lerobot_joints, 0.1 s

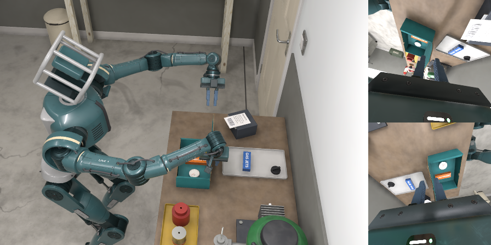R joints 100 19 -86 45 107 -94 -62, 614 -139 238, -1 29 -96, -100 -1 1, 23. L joints 83 39 -65 53 114 -92 -64, 597 234 211, 2 -67 -74, 99 12 -9, 22. Torso joints 350. Base. Camera 577 -1166 1547, -5 69 -73, 100 9 1
{"right_j1.pos": 99.8, "right_j2.pos": 19.3, "right_j3.pos": -86.3, "right_j4.pos": 45.4, "right_j5.pos": 107.1, "right_j6.pos": -94.2, "right_j7.pos": -61.6, "right_grip.pos": 21, "left_j1.pos": 83.3, "left_j2.pos": 39.0, "left_j3.pos": -65.2, "left_j4.pos": 53.0, "left_j5.pos": 114.1, "left_j6.pos": -91.6, "left_j7.pos": -64.5, "left_grip.pos": 20, "t1.pos": 350.2, "forward.pos": 0.0, "left.pos": 0.0, "turn_left.pos": 0.0}

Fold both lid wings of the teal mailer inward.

{"right_j1.pos": 99.8, "right_j2.pos": 19.3, "right_j3.pos": -86.3, "right_j4.pos": 45.4, "right_j5.pos": 107.1, "right_j6.pos": -94.2, "right_j7.pos": -61.6, "right_grip.pos": 21, "left_j1.pos": 82.0, "left_j2.pos": 36.6, "left_j3.pos": -63.7, "left_j4.pos": 49.2, "left_j5.pos": 114.5, "left_j6.pos": -91.3, "left_j7.pos": -73.2, "left_grip.pos": 20, "t1.pos": 350.2, "forward.pos": -0.1, "left.pos": 0.1, "turn_left.pos": 0.0}
